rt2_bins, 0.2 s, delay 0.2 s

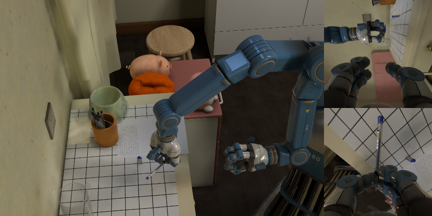R 564 -398 107, 1 -6 -100, 1 -100 6, 0, tips 0 -12 108, 15 9 112, -15 9 112. L 450 -213 130, 77 -64 0, 0 0 -100, 28, tips 0 26 116, 15 -25 118, -15 -25 118. Camera 1230 221 1248, -52 -48 -70, -66 75 -3

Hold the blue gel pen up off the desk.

0 128 129 133 128 128 157 255 128 128 128 128 128 128 128 128 128 143 115 128 128 128 128 193 128 128 128 128 128 128 128 128 128
